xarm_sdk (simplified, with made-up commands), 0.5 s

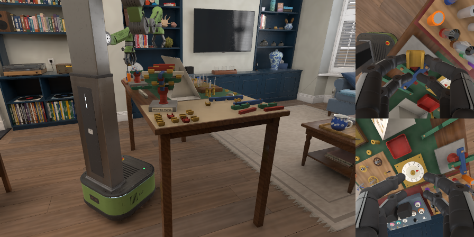R 571 19 1152, 1 0 -100, -53 85 -1, 31, tips 18 -23 147, 18 23 146, -18 23 147, -18 -23 147. L 460 256 1010, 0 0 -100, 100 4 0, 25, tips 18 21 146, 18 -20 146, -18 -11 143, -18 11 143. Base. Camera -887 -1153 1158, 78 53 -33, 56 -83 -1
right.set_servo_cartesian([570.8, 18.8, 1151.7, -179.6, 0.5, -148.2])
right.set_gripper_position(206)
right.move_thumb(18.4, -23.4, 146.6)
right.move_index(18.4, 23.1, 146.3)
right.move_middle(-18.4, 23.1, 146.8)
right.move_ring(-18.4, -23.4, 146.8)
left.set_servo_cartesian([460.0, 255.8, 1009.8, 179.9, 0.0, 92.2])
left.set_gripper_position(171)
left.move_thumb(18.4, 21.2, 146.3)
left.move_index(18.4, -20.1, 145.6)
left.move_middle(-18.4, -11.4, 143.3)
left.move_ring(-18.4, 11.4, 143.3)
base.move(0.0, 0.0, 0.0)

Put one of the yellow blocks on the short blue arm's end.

right.set_servo_cartesian([602.9, -33.0, 1199.6, -180.0, 0.0, -154.5])
right.set_gripper_position(210)
right.move_thumb(18.4, -23.0, 146.2)
right.move_index(18.4, 23.7, 146.2)
right.move_middle(-18.4, 23.0, 146.8)
right.move_ring(-18.4, -23.2, 146.8)
left.set_servo_cartesian([469.2, 205.8, 997.6, 179.9, 0.0, 58.1])
left.set_gripper_position(71)
left.move_thumb(18.4, 14.6, 144.3)
left.move_index(18.4, -9.6, 141.9)
left.move_middle(-18.4, -11.3, 143.3)
left.move_ring(-18.4, 11.3, 143.3)
